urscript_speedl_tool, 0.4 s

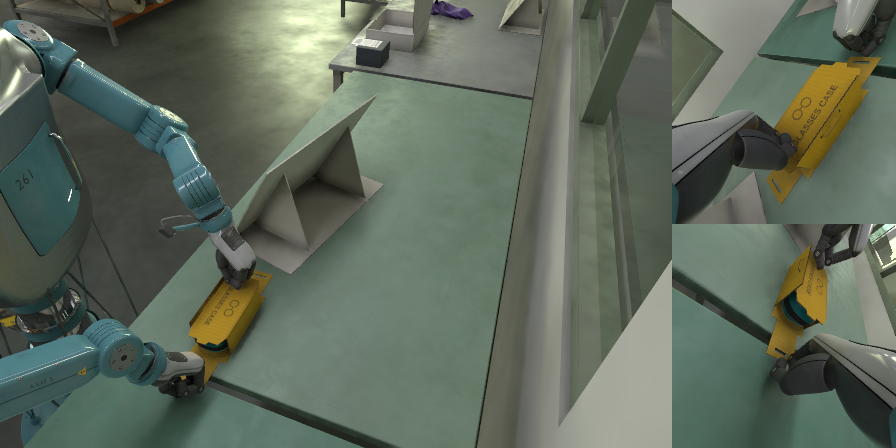R -263 799 424, 0 96 -29, 66 22 72, 0, tips 34 64 103, 21 42 64, 5 41 64. L -204 750 676, -12 98 13, -83 -17 54, 0, tips 34 -66 102, 21 -42 64, 5 -40 64. Base. Camera 799, 0 66 75, 100 -1 0

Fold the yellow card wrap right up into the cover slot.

speedl(in_tool([0.002, 0.003, -0.004, -0.01, 0.01, 0.01]), a=5) # right
rq_move(255) # right
set_thumb([0.002, 0.006, -0.003]) # right
set_index([0.000, 0.000, 0.000]) # right
set_middle([0.000, 0.000, 0.000]) # right
speedl(in_tool([0.000, 0.000, 0.000, 0.00, 0.00, 0.00]), a=5) # left
rq_move(255) # left
set_thumb([0.001, 0.002, -0.005]) # left
set_index([0.000, 0.000, 0.000]) # left
set_middle([0.000, 0.000, 0.000]) # left
set_base([0.000, 0.000, 0.000])
